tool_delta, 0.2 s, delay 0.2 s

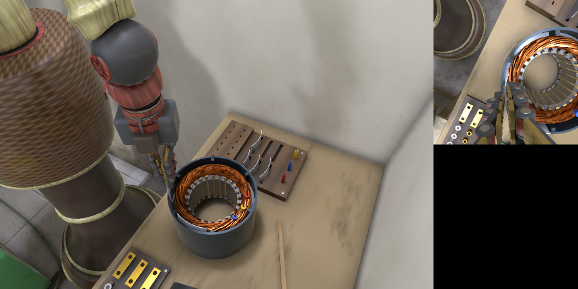R -122 476 333, 1 100 1, 100 -1 1, 3. Camera 684, -3 76 65, 100 4 0

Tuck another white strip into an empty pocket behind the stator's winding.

R499500511500499501497
